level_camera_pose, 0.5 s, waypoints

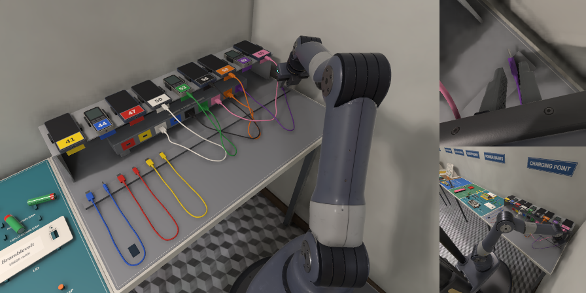R 235 556 846, -7 86 51, 99 0 14, 19. Base. Camera 597, -2 73 68, 100 2 0
R559639461493586551599500514019 B500500500

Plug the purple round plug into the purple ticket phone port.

R558644463493586550599500514019
